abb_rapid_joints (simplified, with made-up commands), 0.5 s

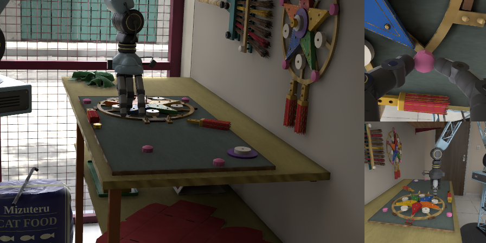R joints -6 26 -11 125 9 29 103, 577 -27 62, 0 0 -100, -41 -91 0, 25, tips 0 -26 176, 30 94 176, 0 22 177, -30 94 176. Torso joints 468. Base. Camera -670 -1577 517, 68 69 -25, 72 -69 5
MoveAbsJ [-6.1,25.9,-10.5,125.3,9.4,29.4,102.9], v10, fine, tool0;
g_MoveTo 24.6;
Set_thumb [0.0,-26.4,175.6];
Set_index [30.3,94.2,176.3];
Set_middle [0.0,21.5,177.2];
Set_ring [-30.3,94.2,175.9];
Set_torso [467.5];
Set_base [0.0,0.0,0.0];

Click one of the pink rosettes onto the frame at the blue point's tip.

MoveAbsJ [-4.2,27.4,-9.0,125.6,11.2,27.4,100.7], v40, fine, tool0;
g_MoveTo 9.8;
Set_thumb [0.0,-13.6,171.7];
Set_index [30.3,94.0,176.3];
Set_middle [0.0,4.4,171.1];
Set_ring [-30.3,94.4,175.8];
Set_base [0.3,0.0,0.0];
